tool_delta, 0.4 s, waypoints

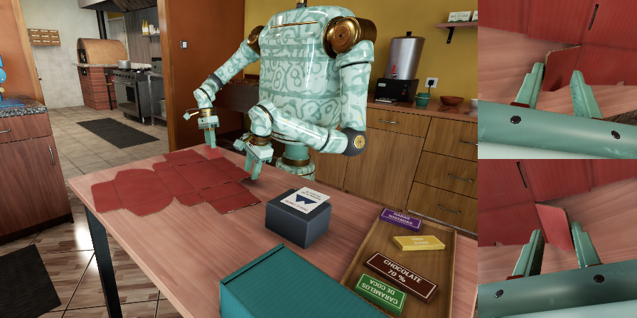R -111 365 1076, 14 96 -24, -48 28 83, 35. L 49 365 811, -13 96 23, -48 -26 83, 35. Base. Camera 414, 1 37 93, 100 -2 0

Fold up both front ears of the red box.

R506500500500499498499 L503525493500501498499 B500500500
